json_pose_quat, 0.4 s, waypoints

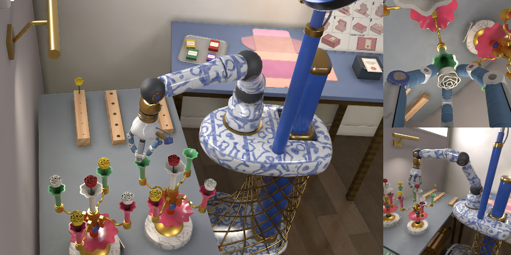R 460 361 325, 10 5 -99, 93 34 11, 35, tips 0 -25 147, 22 13 147, -22 13 147. Base. Camera 465 1489 1489, -10 -73 -68, -99 5 10
{"arm": {"position": [0.460, 0.361, 0.325], "rotation": [0.030, 0.572, 0.818, 0.049], "gripper": 0.035, "thumb": [0.000, -0.025, 0.147], "index": [0.022, 0.013, 0.147], "middle": [-0.022, 0.013, 0.147]}, "base": [0.000, 0.000, 0.000]}

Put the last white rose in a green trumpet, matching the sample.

{"arm": {"rotation": [0.033, 0.574, 0.817, 0.049], "gripper": 0.053, "thumb": [0.000, -0.035, 0.147], "index": [0.031, 0.018, 0.147], "middle": [-0.030, 0.018, 0.147]}}
